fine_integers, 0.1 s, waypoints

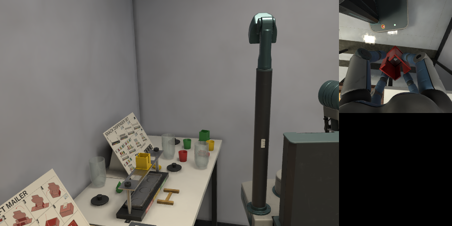R 59 -330 170, 1 0 -100, 61 -79 0, 71, tips 0 -45 158, 36 0 162, 0 45 158, -35 0 162. Base. Camera -1165 429 851, 96 5 -28, 4 -100 -4
5921,-32959,16951,-29710,-10201,-104,7120,0,-4497,15789,3580,0,16223,0,4523,15782,-3520,0,16202,0,0,0

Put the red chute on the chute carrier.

6113,-32977,17042,-29707,-10205,-77,7116,0,-4503,15787,2798,0,16045,0,4530,15776,-2762,0,16043,5507,474,1757
